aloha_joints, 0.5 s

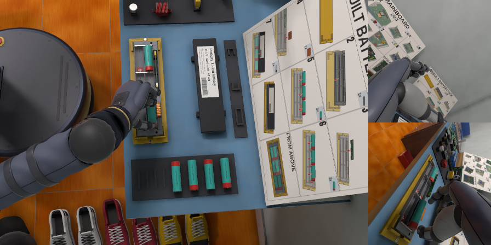R joints 19 54 -10 107 87 -70 -83, 523 -291 50, 55 3 -84, -5 100 0, 32, tips 15 15 125, 15 80 126, 6 43 74, -10 40 66, -22 39 60. L joints 49 42 -40 140 12 -63 145, 503 59 348, 46 -89 7, -89 -45 3, 96, tips 15 12 123, 21 -106 124, 4 -106 125, -13 -107 122, -28 -104 102. Torso joints 603. Base. Camera 538 -544 808, 7 28 -96, 100 -3 7
[0.855, 0.726, -0.692, 2.450, 0.218, -1.096, 2.528, 1.00, 0.015, 0.012, 0.123, 0.021, -0.106, 0.124, 0.004, -0.106, 0.125, -0.013, -0.107, 0.122, -0.028, -0.104, 0.102, 0.332, 0.947, -0.178, 1.873, 1.521, -1.223, -1.447, 0.33, 0.015, 0.015, 0.125, 0.015, 0.080, 0.126, 0.006, 0.043, 0.074, -0.010, 0.040, 0.066, -0.022, 0.039, 0.060, 0.603, 0.000, 0.000, 0.000]

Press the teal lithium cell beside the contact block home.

[0.856, 0.724, -0.693, 2.448, 0.217, -1.096, 2.527, 1.00, 0.015, 0.012, 0.123, 0.021, -0.106, 0.124, 0.004, -0.106, 0.125, -0.013, -0.107, 0.122, -0.028, -0.104, 0.102, 0.311, 0.937, -0.181, 1.861, 1.513, -1.204, -1.470, 0.03, 0.015, 0.029, 0.122, 0.016, 0.064, 0.123, 0.006, 0.043, 0.072, -0.010, 0.040, 0.064, -0.021, 0.039, 0.059, 0.603, 0.000, 0.000, 0.000]
